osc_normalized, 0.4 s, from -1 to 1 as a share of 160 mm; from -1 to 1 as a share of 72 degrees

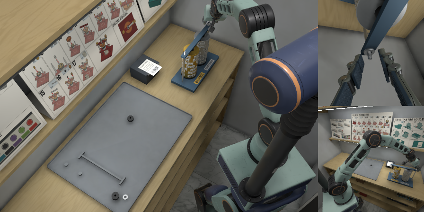R 763 -138 244, 57 -22 -79, 36 93 0, 34. Base. Camera -323 571 1252, 55 -22 -81, -37 -93 0

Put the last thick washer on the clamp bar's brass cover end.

[-0.041, 0.042, 0.268, 0.000, -0.001, 0.007, 0.51, 0.000, 0.000, 0.000]
